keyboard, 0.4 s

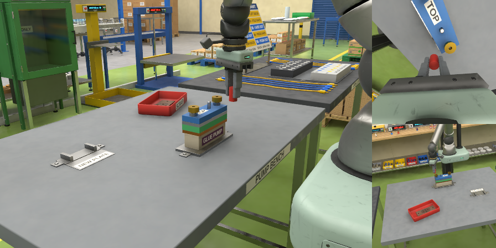R 130 239 976, 0 100 1, -50 0 87, 23. Base. Camera 383, 0 32 95, 100 1 0

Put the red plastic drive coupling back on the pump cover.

> a59 r16 s11 q4 x23
